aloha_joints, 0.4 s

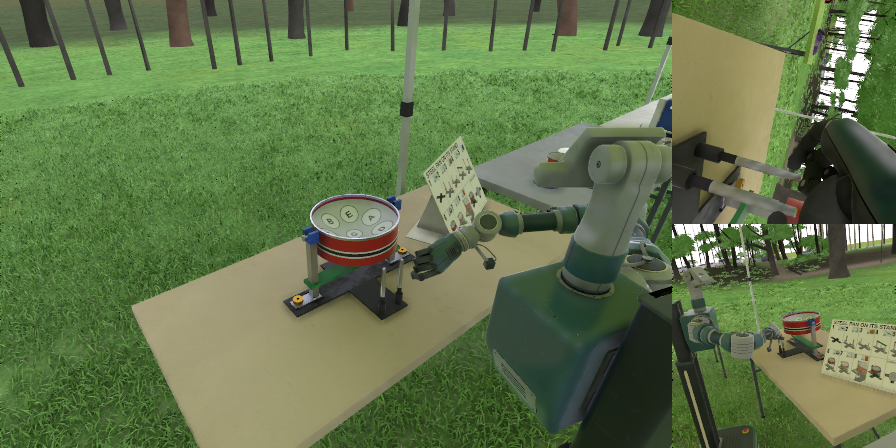R joints 83 50 -95 116 132 -26 -125, 467 56 144, 58 63 -52, -72 69 4, 25, tips 16 19 106, 17 75 108, 6 44 74, -10 40 65, -22 40 58. Torso joints 611. Base. Camera -294 533 822, 81 -28 -52, -33 -94 -1
[1.440, 0.879, -1.657, 2.026, 2.302, -0.458, -2.186, 0.26, 0.016, 0.019, 0.106, 0.017, 0.075, 0.108, 0.006, 0.044, 0.074, -0.010, 0.040, 0.065, -0.022, 0.040, 0.058, 0.611, 0.000, 0.000, 0.000]

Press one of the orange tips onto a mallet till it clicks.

[1.443, 0.880, -1.655, 2.028, 2.303, -0.461, -2.182, 0.27, 0.016, 0.019, 0.107, 0.016, 0.075, 0.108, 0.006, 0.044, 0.074, -0.010, 0.040, 0.066, -0.022, 0.040, 0.059, 0.611, 0.000, 0.000, 0.000]
